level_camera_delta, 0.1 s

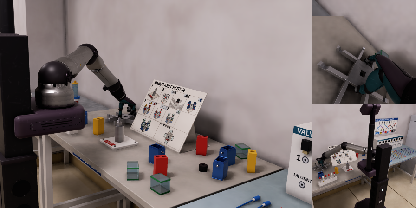R -155 561 2023, 0 100 -1, 68 0 73, 74, tips 15 3 125, 24 92 125, 6 92 125, -10 40 60, -21 40 54. Base. Camera 589, 1 23 97, 100 -3 0

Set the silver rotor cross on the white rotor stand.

R500441500500500500485t502537495i499479499m500481497r500501497l500500499 B500500500
